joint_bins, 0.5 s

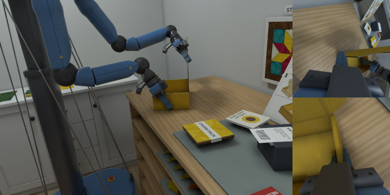R joints -20 -7 100 -16 -67 34, 477 -135 25, 49 -10 -86, -21 -98 0, 14. L joints 10 24 79 44 -88 -28, 635 161 165, 31 -65 -69, -47 -74 48, 0. Torso joints 780. Base. Camera 373 -1106 419, 0 94 -33, 99 -4 -10

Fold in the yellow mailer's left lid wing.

127 127 132 128 124 128 11 126 126 130 128 129 129 0 128 128 128 128
